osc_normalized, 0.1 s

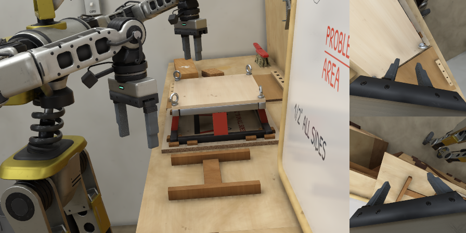R 360 -301 163, 0 0 -100, -77 64 0, 99. L 339 388 196, 1 0 -100, -79 61 0, 43. Base. Camera 694 -1250 492, -25 93 -28, 97 23 -10

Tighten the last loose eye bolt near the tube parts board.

[0.000, 0.000, 0.000, 0.000, 0.000, 0.000, -0.80, -0.091, -0.016, -0.030, 0.001, 0.001, 0.281, 0.22, 0.000, 0.000, 0.000]
